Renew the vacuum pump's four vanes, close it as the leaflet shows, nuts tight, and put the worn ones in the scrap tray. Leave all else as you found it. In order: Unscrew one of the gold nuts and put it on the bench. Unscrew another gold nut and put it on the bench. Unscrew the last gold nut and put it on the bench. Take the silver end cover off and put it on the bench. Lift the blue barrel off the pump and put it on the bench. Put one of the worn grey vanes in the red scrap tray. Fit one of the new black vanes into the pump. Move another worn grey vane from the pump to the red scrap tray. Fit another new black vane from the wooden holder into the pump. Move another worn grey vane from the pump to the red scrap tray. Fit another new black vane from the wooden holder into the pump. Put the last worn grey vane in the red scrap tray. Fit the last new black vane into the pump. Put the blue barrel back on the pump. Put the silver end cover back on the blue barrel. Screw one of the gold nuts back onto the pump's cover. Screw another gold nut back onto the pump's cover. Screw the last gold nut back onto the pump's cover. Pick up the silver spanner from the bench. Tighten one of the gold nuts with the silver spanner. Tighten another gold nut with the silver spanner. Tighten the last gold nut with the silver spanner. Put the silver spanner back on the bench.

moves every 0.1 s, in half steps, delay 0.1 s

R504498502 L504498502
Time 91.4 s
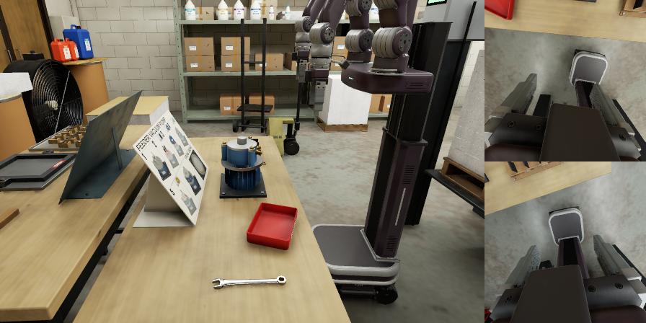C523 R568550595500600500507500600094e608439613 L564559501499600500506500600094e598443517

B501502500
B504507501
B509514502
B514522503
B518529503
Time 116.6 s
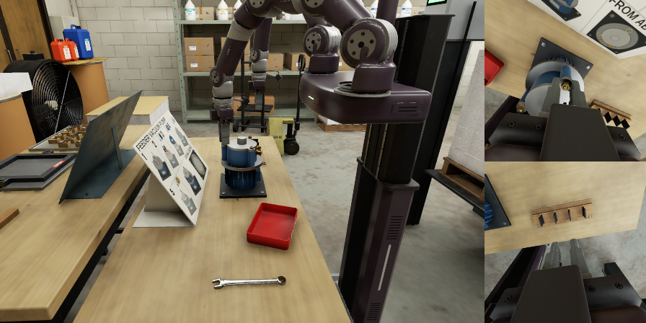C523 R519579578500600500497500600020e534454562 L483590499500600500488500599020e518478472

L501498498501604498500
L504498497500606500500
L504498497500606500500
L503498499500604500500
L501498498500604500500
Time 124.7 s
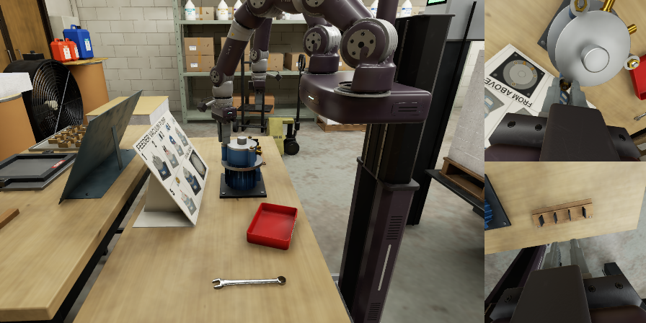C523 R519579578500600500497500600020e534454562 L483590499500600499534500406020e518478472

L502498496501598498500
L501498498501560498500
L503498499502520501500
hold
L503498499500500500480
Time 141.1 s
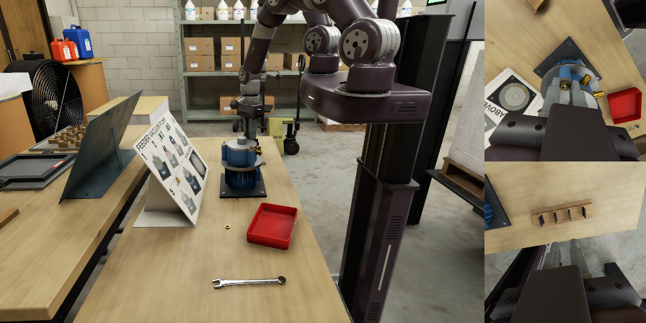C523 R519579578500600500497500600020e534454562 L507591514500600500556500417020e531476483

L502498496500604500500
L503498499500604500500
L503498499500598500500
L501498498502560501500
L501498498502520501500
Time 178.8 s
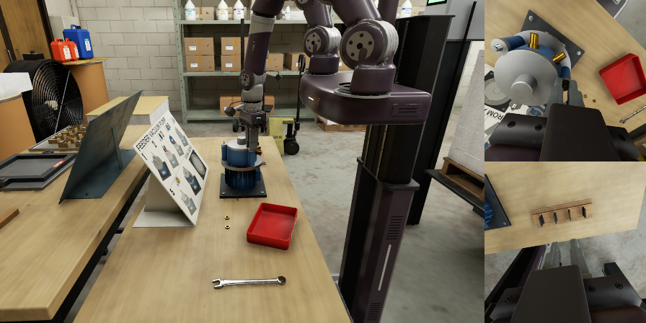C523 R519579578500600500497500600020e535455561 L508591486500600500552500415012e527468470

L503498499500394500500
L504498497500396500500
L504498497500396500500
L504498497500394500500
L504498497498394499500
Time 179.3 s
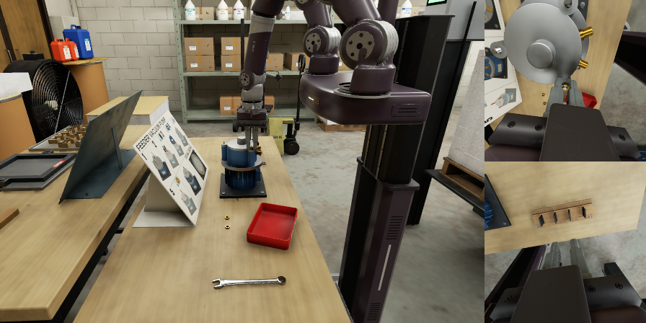C523 R519579578500600500497500600020e535455561 L508591486500600500600500509012e527468470

L504498497498396499500
L504498497500396500500
L504498497500394500500
L504498497500394500500
L505498498500396500500
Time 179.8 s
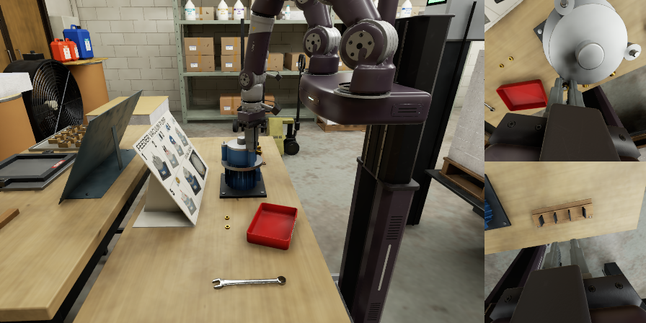C523 R519579578500600500497500600020e535455561 L507591486500600500545500589012e527468470

L505498498500396500500
L505498498500394500500
L505498498498394499500
L504498500498396499500
L504498500500396500500
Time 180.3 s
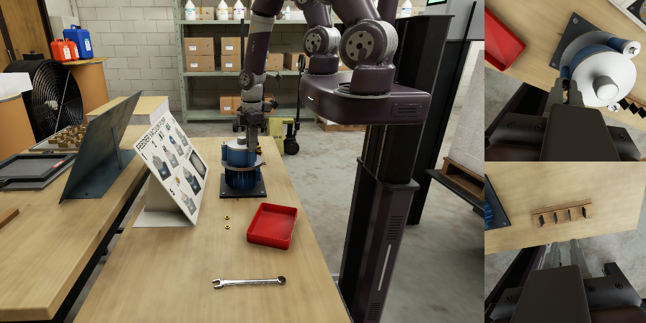C523 R519579578500600500497500600020e535455561 L507591486500600500458500591012e526468470

L504498500500396500500
L504498500500394500500
L504498500499394502500
L504498500499396502500
L504498500500404500510
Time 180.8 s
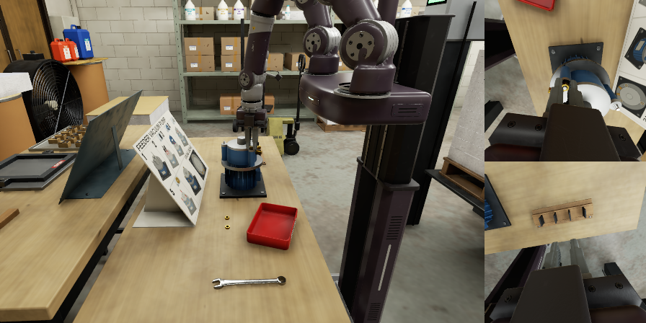C523 R519579578500600500497500600020e535455561 L508590486500600500400500503012e527468470

L503498499500440500508
L503498499500478500500
hold
L501498498502508501500
L501498498502546501500
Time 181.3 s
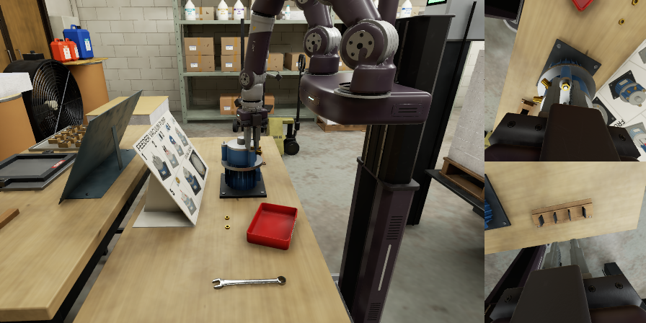C523 R519579578500600500497500600020e535455561 L508590486500600500406500466020e526468470

L504500497501586498500
L504500497501602498500
L501498498502604501500
L501498498502606501500
L503498499500606500500
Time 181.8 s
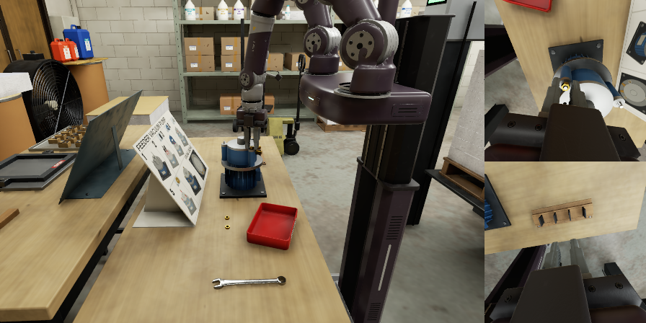C523 R519579578500600500497500600020e535455561 L508590486500600500408500538020e527468470

L503498499500604500500
L501498498501604498500
L502498496501606498500
L502498496500606500500
L501498498500604500500
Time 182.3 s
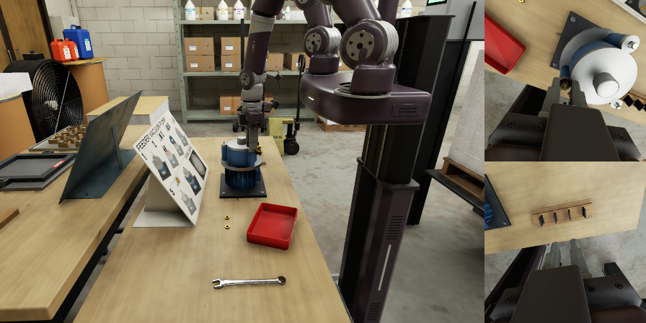C523 R519579578500600500497500600020e535455561 L508590486501600500483500599020e527468470

L503500499500604500500
L503500499500606500500
L503498499501606498500
L501498498501604498500
L502498496502604501500
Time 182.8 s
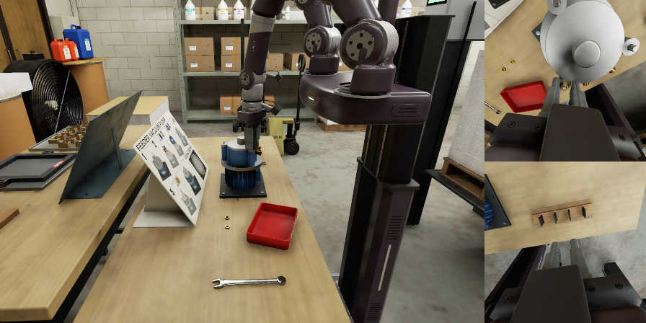C523 R519579578500600500497500600020e535455561 L508590486500600500575500566020e527468470

L502498496502604501500
L503498499500606500500
L503500499500606500500
L501500498500604500500
L502498496500604500500
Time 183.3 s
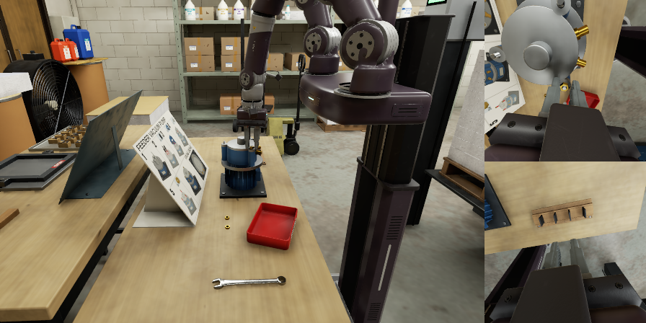C523 R519579578500600500497500600020e535455561 L508590486500600500596500473020e527468470

L501498498503606499500
L501498498503606499500
L504498497500604500500
L504498497500604500500
L503498499502598501500
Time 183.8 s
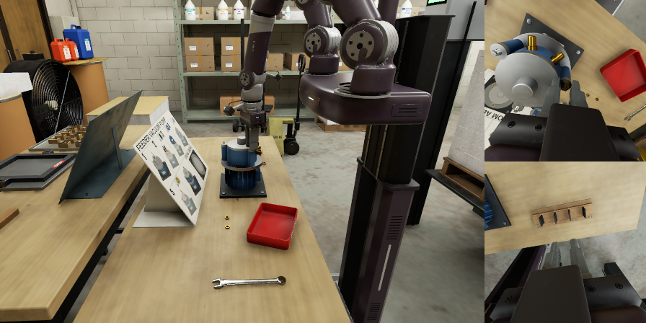C523 R519579578500600500497500600020e535455561 L508590486500600500528500404020e527468470

L501498498502560501500
L501498498500520500500
hold
L503500499500500500480
hold
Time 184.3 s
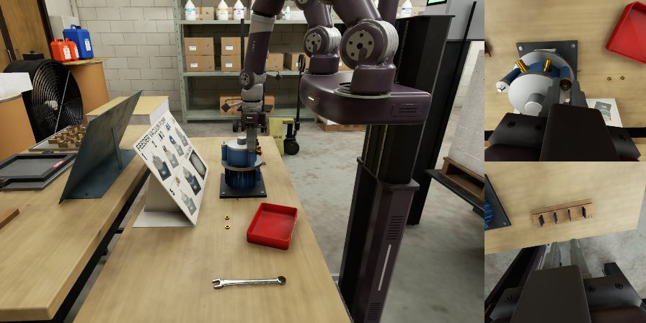C523 R519579578500600500497500600020e535455561 L508590486500600500481500402020e527468470

hold
hold
hold
hold
L501498498502454501500
L501498498500410500500
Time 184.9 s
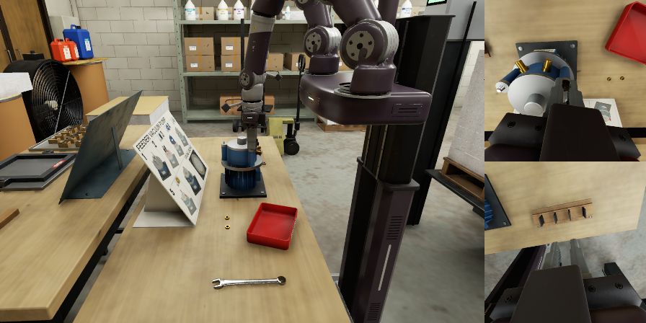C523 R519579578500600500497500600020e535455561 L508590486500600500486500401012e527468470

L501498498499396502500
L501498498499396502500
L501498498500394500500
L501498498500394500500
L502498496500396500500
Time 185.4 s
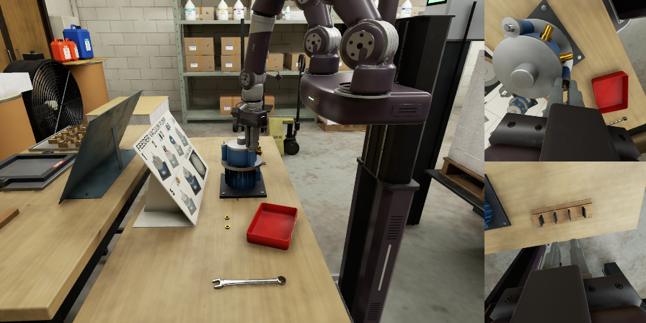C523 R519579578500600500497500600020e535455561 L508590486500600500582500442012e527468470

L502498496500396500500
L504498497498394499500
L504498497498394499500
L504498497498396499500
L504498497498396499500
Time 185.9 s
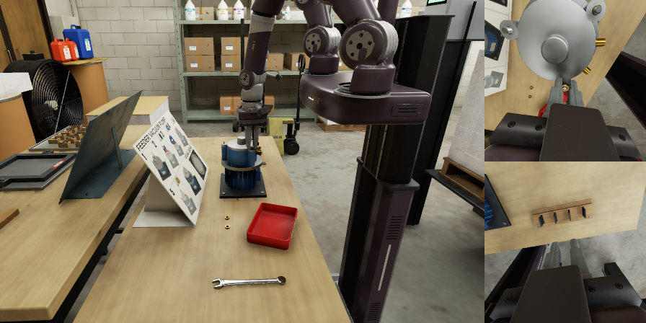C523 R519579578500600500497500600020e535455561 L508590486500600500596500529012e527468470

L504498497499394502500
L504498497499394502500
L505498498500396500500
L505498498500396500500
L505498498500394500500
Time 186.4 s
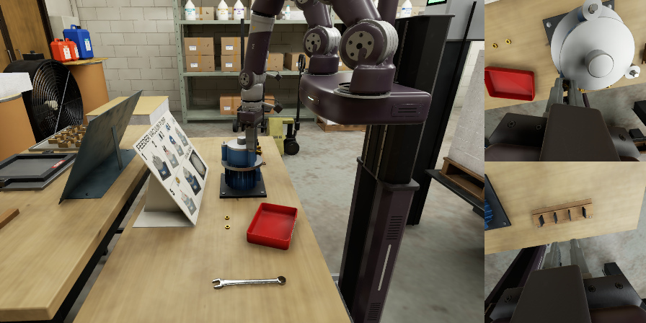C523 R519579578500600500497500600020e535455561 L507590486500600500527500596012e527468470

L505498498500394500500
L505498498500396500500
L505498498500396500500
L504498500500394500500
L504498500500394500500
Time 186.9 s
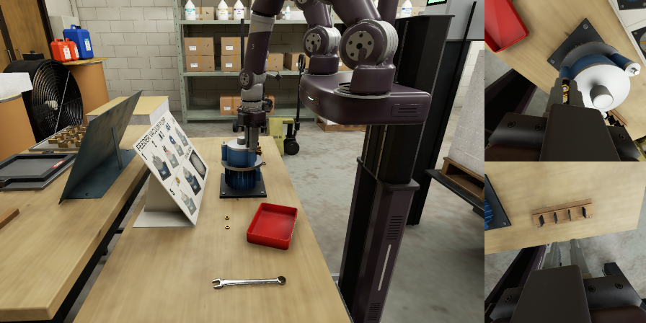C523 R519579578500600500497500600020e535455561 L507590486500600500433500574012e527468470

L504498500500396500500
L504498500500396500500
L504498500500396500500
L504498500500402500510
L504498502500438500508
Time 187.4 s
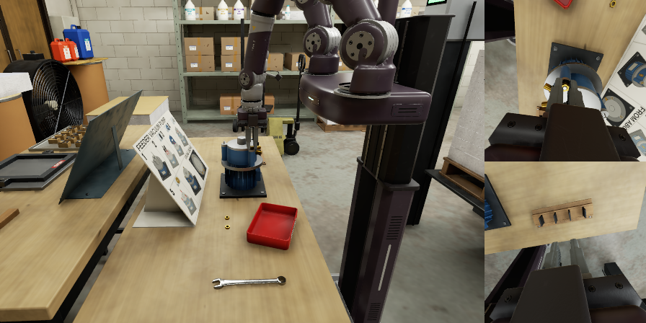C523 R519579578500600500497500600020e535455561 L508590486500600500401500484012e527468470

hold
hold
L502500496500508500500
L502500496500544500500
L501498498502586501500
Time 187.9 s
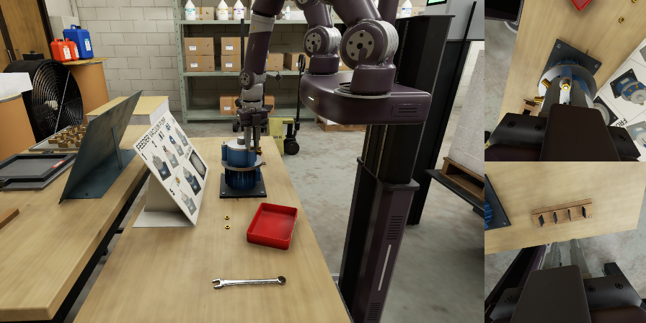C523 R519579578500600500497500600020e535455561 L508590486501600500404501473020e527468470

L501498498502604501500
L504498497500604500500
L503498499501604498500
L501498498501606498500
L501498498502606501500
